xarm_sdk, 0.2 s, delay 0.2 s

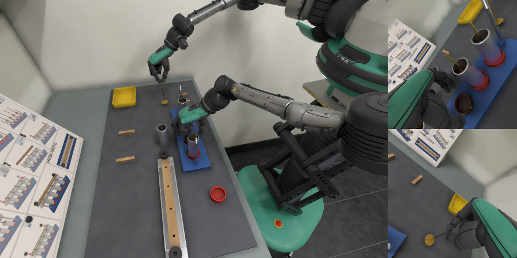R 605 -310 136, 1 0 -100, 100 0 1, 0, tips 15 38 124, 17 53 126, 7 43 72, -10 40 64, -22 39 58. L 537 -54 67, 7 8 -99, -93 38 -4, 56, tips 16 -11 125, 24 -83 125, 7 -82 125, -10 -40 66, -22 -39 59. Base. Camera 619 401 551, -15 -69 -71, -98 21 0
right.set_servo_cartesian([604.8, -310.3, 136.0, 179.7, -0.2, 90.0])
right.set_gripper_position(0)
right.move_thumb(15.1, 37.9, 124.3)
right.move_index(16.8, 53.1, 125.7)
right.move_middle(6.6, 43.1, 72.0)
right.move_ring(-9.8, 39.9, 64.3)
right.move_little(-21.6, 38.9, 57.8)
left.set_servo_cartesian([536.9, -54.1, 66.7, -177.7, 5.7, -112.0])
left.set_gripper_position(493)
left.move_thumb(15.5, -11.5, 124.7)
left.move_index(23.7, -82.5, 125.1)
left.move_middle(6.6, -81.9, 125.3)
left.move_ring(-10.2, -40.5, 65.9)
left.move_little(-21.8, -39.5, 59.1)
base.move(0.0, 0.0, 0.0)

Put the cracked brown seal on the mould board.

right.set_servo_cartesian([604.6, -310.2, 136.5, 179.6, -0.2, 90.0])
right.move_thumb(15.3, 40.1, 123.7)
right.move_index(17.1, 50.7, 124.9)
right.move_middle(6.6, 43.1, 71.9)
right.move_ring(-9.8, 40.0, 64.2)
right.move_little(-21.4, 38.9, 57.6)
left.set_servo_cartesian([536.9, -54.5, 60.6, -177.7, 5.7, -112.0])
left.set_gripper_position(491)
left.move_thumb(15.6, -11.6, 124.8)
left.move_index(23.7, -81.7, 125.6)
left.move_ring(-10.2, -40.5, 66.2)
left.move_little(-21.5, -39.5, 58.8)
